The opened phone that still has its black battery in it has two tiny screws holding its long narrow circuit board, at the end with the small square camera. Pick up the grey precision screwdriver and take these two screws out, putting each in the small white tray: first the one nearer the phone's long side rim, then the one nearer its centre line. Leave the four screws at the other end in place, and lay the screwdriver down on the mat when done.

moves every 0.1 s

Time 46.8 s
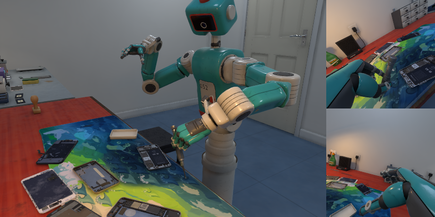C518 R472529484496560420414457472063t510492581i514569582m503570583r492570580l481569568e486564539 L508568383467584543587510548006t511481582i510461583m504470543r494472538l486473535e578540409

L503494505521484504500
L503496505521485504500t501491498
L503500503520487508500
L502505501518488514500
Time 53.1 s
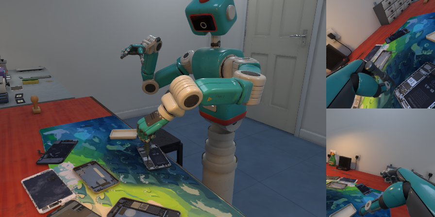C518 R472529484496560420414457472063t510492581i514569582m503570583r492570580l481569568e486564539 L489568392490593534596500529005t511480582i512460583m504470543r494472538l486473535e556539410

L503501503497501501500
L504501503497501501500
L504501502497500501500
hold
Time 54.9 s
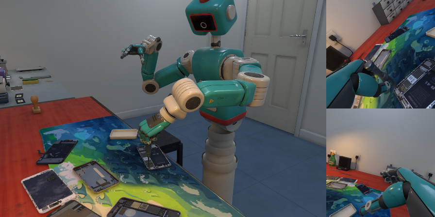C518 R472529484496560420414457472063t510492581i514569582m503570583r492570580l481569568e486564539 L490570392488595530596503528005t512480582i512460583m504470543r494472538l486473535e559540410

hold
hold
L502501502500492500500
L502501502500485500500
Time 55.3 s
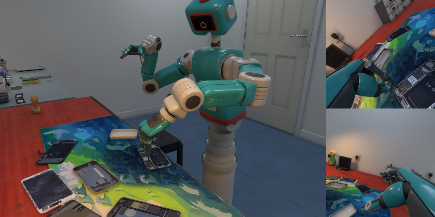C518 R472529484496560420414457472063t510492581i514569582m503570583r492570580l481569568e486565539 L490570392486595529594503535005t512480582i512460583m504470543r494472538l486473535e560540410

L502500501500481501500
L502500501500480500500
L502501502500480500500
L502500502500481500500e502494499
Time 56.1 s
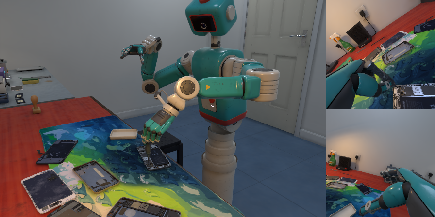C518 R472529484496560420414457472063t510492581i514569582m503570583r492570580l481569568e485564538 L490570392473595517561503579005t512480582i512460583m504470543r494472538l486473535e565537409

L501500502500481500500
L501500502500481500500
L502501502500480500500
L502501502500480500500
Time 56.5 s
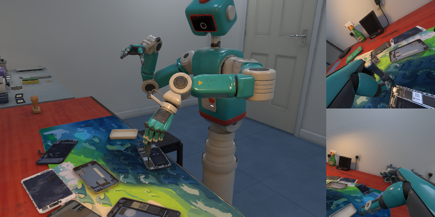C518 R472529484496560420414457472063t510492581i514569582m503570583r492570580l481569568e485565538 L490570392469595509536503593005t512480582i512460583m504470543r494472538l486473535e563537409

L501500502500481500500
L501500501500481500500
L501501501500480500500e485497504
L502501502500480500500
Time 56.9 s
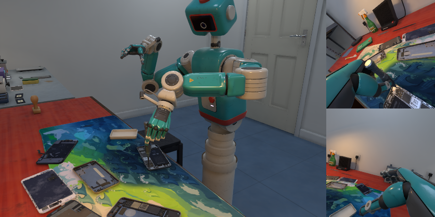C518 R472529484496560420414457472063t510492581i514569582m503570583r492570580l481569568e485564539 L490570392468595500509503600005t512480582i512460583m504470543r494472538l486473535e558536410

L501500502499481500500
L501500502500481500500
L501500502500481500500
L501501502500481500500t499490497i500509497
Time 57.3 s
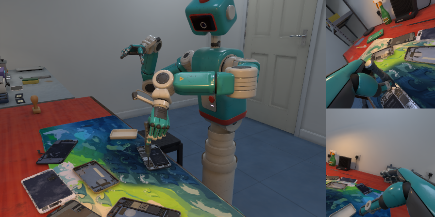C518 R472529484496560420414457472063t510492581i514569582m503570583r492570580l481569568e486564539 L490570392469595491481503598005t512480582i512460583m504470543r494472538l486473535e552536412

L501501502500481500500
L501500501500480500500
L501500501500480500500
L501501502500481500500
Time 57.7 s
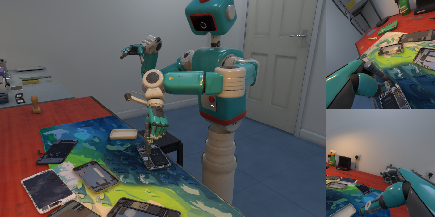C518 R472529484496560420414457472063t510492581i514569582m503570583r492570580l481569568e486564539 L490570392472595483454503589005t510480582i510460583m504470543r494472538l486473535e546536415

L501501502500481500500
L501501502500481500500
L501501501500481500500
L501500501500481500500
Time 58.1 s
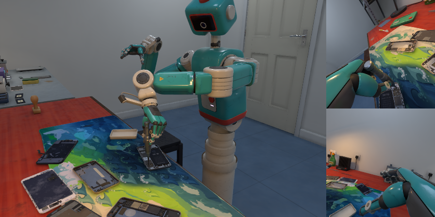C518 R472529484496560420414457472063t510492581i514569582m503570583r492570580l481569568e486564539 L490570393477594476434503575005t510480582i510460583m504470543r494472538l486473535e539537419

L501500501501481500500
L501501502501481500500
L501501502500481500500
L501501501500482500500
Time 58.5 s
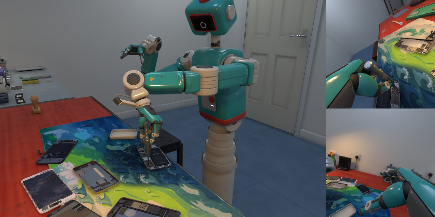C518 R472529484496560420414457472063t510492581i514569582m503570583r492570580l481569568e486564539 L490570393486595471414503552005t510480582i510460583m504470543r494472538l486473535e530538427

L503500501500486500500e470502544
L505500502e481502533
L506501503500498500500e493502514
Le499502502
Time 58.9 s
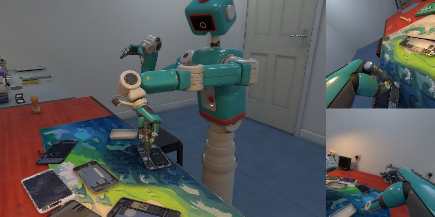C518 R472529484496560420414457472063t510492581i514569582m503570583r492570580l481569568e486564539 L490570393489595469410503543005t510480582i510460583m504470543r494472538l486473535e522538440

hold
L504500501
hold
hold
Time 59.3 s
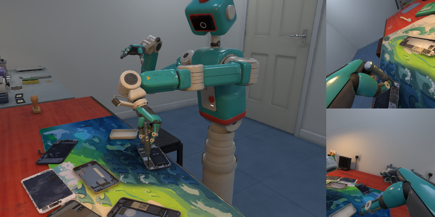C518 R472529484496560420414457472063t510492581i514569582m503570583r492570580l481569568e486564539 L490570393489595469410503543005t510480582i510460583m504470543r494472538l486473535e522538439

L504498501
L504496501500501501500e505499487
L504496501500506501500e516496469
L505497501500511501500e523494464
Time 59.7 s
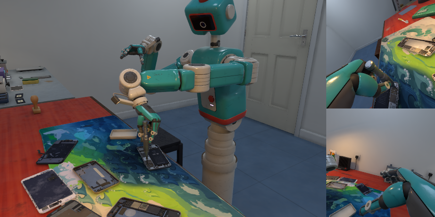C518 R472529484496560420414457472063t510492581i514569582m503570583r492570580l481569568e486564539 L489569393486594470412503548005t510480582i510460583m504470543r494472538l486473535e526537433

L507500501500513500500e521497473
L505500502501514500500
L503499502500515500500
L503499501500521500500
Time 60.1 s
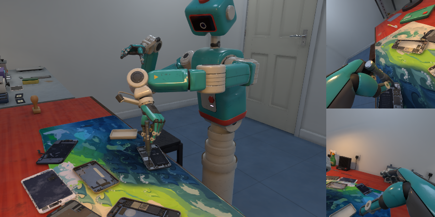C518 R472529484496560420414457472063t510492581i514569582m503570583r492570580l481569568e485564539 L490569393481594473425503566005t510480582i510460583m504470543r494472538l486473535e535536423

L503499500500530501500
L503499500501536501500
L503499500501538500500
L502499500500538500500
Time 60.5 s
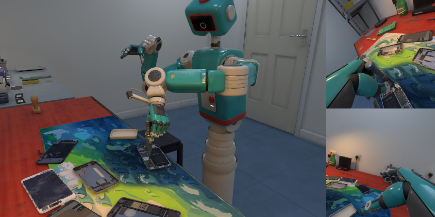C518 R472529484496560420414457472063t510492581i514569582m503570583r492570580l481569568e485564539 L491569393470594487467502594005t510480582i510460583m504470543r494472537l486473535e547535414

L502499499500538501500
L502499499501538501500
L501499499501538500500
L501499498500538500500
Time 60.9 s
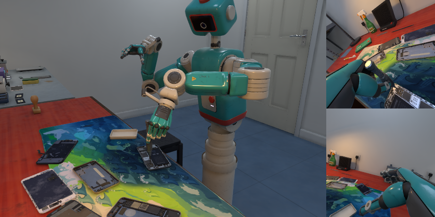C518 R472529484496560420414457472063t510492581i514569582m503570583r492570580l481569568e485564539 L491569393467594506522501598005t510480582i510460583m504470543r494472537l486473535e560536410

L501500499500538500500e517500497
L501500499501538500500
L500499499501538500500
L499499499500538500500
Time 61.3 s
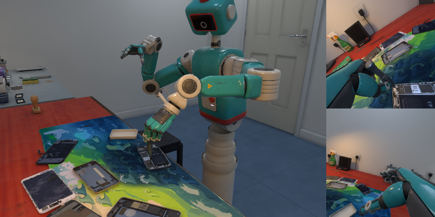C518 R472529484496560420414457472063t510492581i514569582m503570583r492570580l481569568e486564539 L491569392476594524570500572005t510480582i510460583m504470543r494472537l486473535e565537409

L499499499500538500500
L499500500500538500500
L499500501500538500500
L500500502500529500500
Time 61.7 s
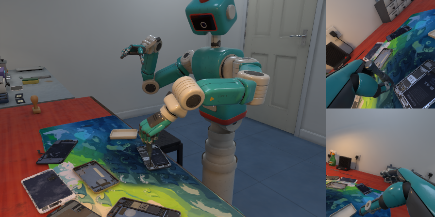C518 R472529484496560420414457472063t510492581i514569582m503570583r492570580l481569568e486564539 L490569391491594533596500527005t510480582i510460583m504470543r494472537l486473535e559539410

L500500503500515501500
hold
L502499502
hold
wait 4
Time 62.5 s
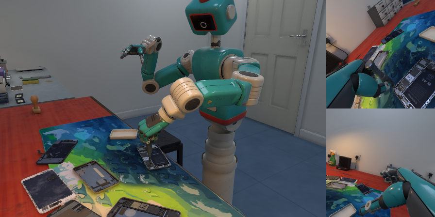C518 R472529484496560420414457472063t510492581i514569582m503570583r492570580l481569568e486564539 L490569392493594534598500519005t510480582i510460583m504470543r494472538l486473535e555540411

L502499502
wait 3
L501500503500500502500
L501500504500499504500
hold
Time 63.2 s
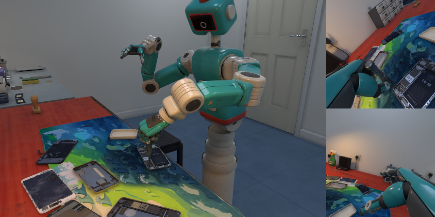C518 R472529484496560420414457472063t510492581i514569582m503570583r492570580l481569568e486564539 L490569392490594534598503520005t510480582i510460583m504470543r494472537l486473535e557540410

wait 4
L501499502
L500499502
hold
L501500502
